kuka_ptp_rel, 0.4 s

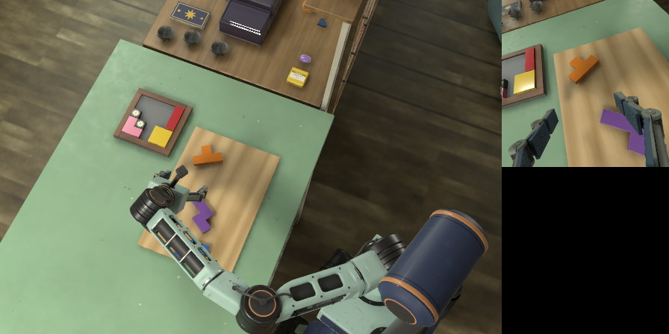R joints -67 79 -89 77 -137 -76 69, 595 112 935, 16 -60 -78, -97 -25 0, 99. Torso joints 290. Base. Camera 37 650 2660, 23 -36 -90, -79 -61 4

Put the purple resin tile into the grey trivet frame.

PTP_REL {A1 2.88, A2 2.81, A3 -0.30, A4 -6.06, A5 0.52, A6 -15.29, A7 19.39}
